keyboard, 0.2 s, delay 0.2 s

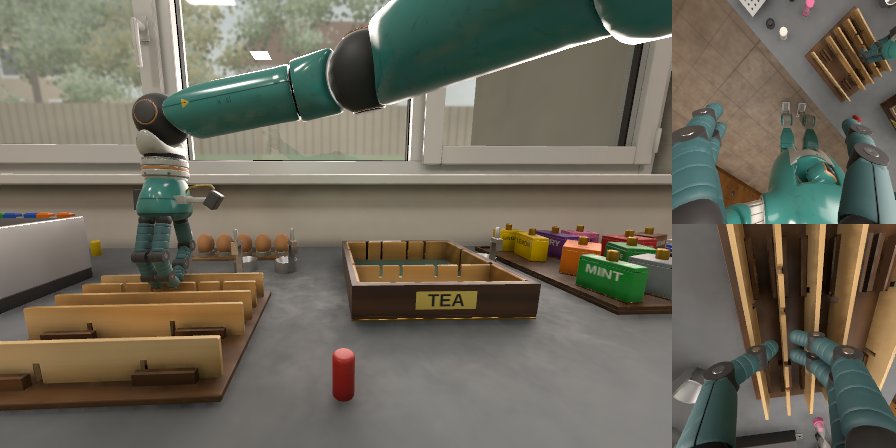R -254 141 368, 0 100 -9, 4 -9 -100, 12, tips 0 -15 145, 12 14 146, -12 14 147. L -378 -212 71, 0 100 0, 69 0 72, 126, tips 0 75 145, 12 -74 147, -12 -74 147. Base. Head -46 9. Camera 203, 0 16 99, 100 0 0

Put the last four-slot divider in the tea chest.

R> f1 x12 thumb 0 5 0 index 0 -5 0 middle 0 -5 0
